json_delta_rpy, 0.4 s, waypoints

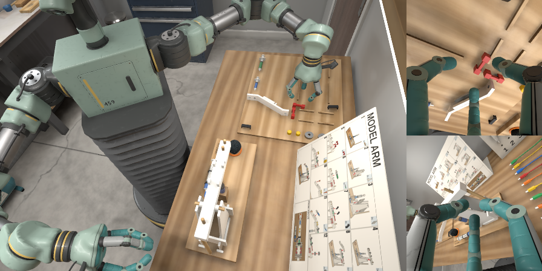R 593 11 235, 26 90 -34, 0 -35 -94, 20, tips 0 -18 146, 15 9 147, -16 9 147. L 176 653 76, 1 0 -100, 93 37 0, 61, tips 0 38 147, 33 -19 147, -33 -19 147. Base. Camera 752 178 799, -59 6 -81, 28 95 -13

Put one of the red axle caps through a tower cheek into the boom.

{"right": {"position": {"x": 0.3, "y": 0.0, "z": -0.2}, "rotation": {"roll": 0.1, "pitch": 0.0, "yaw": 0.0}, "thumb": {"thumb_x": 0.0, "thumb_y": 0.6, "thumb_z": 0.2}, "index": {"index_x": 0.2, "index_y": 0.2, "index_z": 0.1}, "middle": {"middle_x": 0.3, "middle_y": -0.1, "middle_z": -0.1}}, "left": {"position": {"x": 1.3, "y": -1.4, "z": -45.5}, "rotation": {"roll": 0.0, "pitch": 0.2, "yaw": -0.4}, "thumb": {"thumb_x": 0.0, "thumb_y": 0.5, "thumb_z": 0.0}, "index": {"index_x": -0.2, "index_y": -0.8, "index_z": 0.0}, "middle": {"middle_x": -0.1, "middle_y": -0.1, "middle_z": 0.0}}, "base": {"forward": 0.1, "left": 0.0, "turn_left": 0.0}}
